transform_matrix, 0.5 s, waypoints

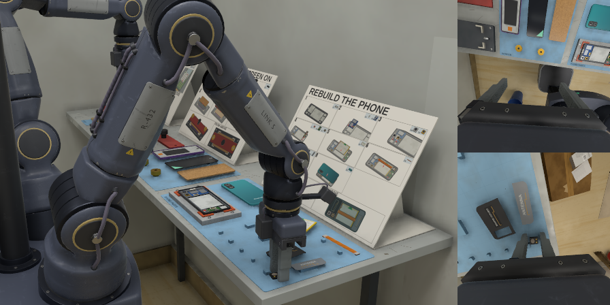R 381 -296 12, 0 0 -100, -24 -97 0, 25. L 355 345 241, 0 0 -100, 0 -100 0, 110. Base. Camera -146 -949 515, 51 80 -31, 85 -53 0
right matrix: 0.971 -0.241 -0.002 0.381 -0.241 -0.971 -0.001 -0.296 -0.002 0.002 -1.000 0.012; gripper: 0.025
left matrix: 1.000 0.000 -0.002 0.355 0.000 -1.000 0.000 0.345 -0.002 0.000 -1.000 0.241; gripper: 0.110
base: 0.000 0.000 0.000

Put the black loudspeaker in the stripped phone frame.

right matrix: 0.971 -0.241 -0.003 0.381 -0.241 -0.971 -0.001 -0.293 -0.002 0.002 -1.000 0.025; gripper: 0.013
left matrix: 1.000 0.000 -0.001 0.356 0.000 -1.000 0.000 0.345 -0.001 0.000 -1.000 0.241
